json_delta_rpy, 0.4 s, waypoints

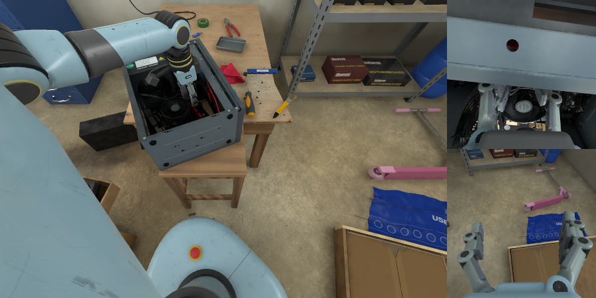R 526 -268 615, 83 21 -52, 36 -91 21, 104. L 387 454 514, 7 -1 -100, -29 -96 -1, 28. Camera 127 47 979, 36 36 -86, 70 -71 0

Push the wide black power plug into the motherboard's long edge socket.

{"left": {"position": {"x": -4.1, "y": 1.2, "z": 10.0}, "rotation": {"roll": 0.0, "pitch": 0.0, "yaw": -0.1}}}
